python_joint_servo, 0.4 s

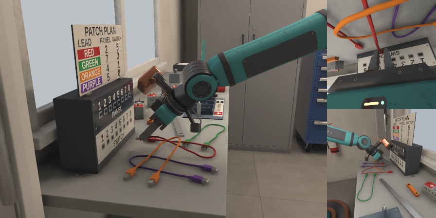R joints -1 -11 123 -21 26 28, 671 -22 50, 67 -14 -73, 20 98 -1, 14. Camera 526 750 349, 11 -95 -27, -99 -11 -2
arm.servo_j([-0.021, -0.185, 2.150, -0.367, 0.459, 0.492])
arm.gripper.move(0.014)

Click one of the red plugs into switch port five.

arm.servo_j([0.015, -0.197, 2.117, -0.169, 0.475, 0.229])
arm.gripper.move(0.000)
